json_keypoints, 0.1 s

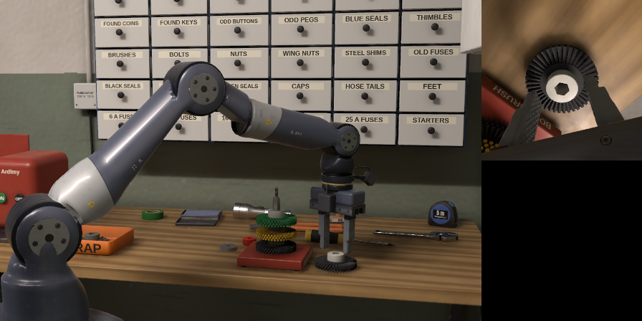R 528 -371 48, 0 0 -100, -34 -94 0, 50. Camera -778 -781 406, 89 43 -13, 44 -90 0
{"arm": {"points": [528.8, -371.1, 168.0, 540.2, -337.6, 48.1, 516.5, -403.4, 47.9]}}

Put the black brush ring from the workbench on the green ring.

{"arm": {"points": [529.2, -370.6, 153.1, 540.7, -337.2, 33.2, 516.9, -403.0, 33.0]}}
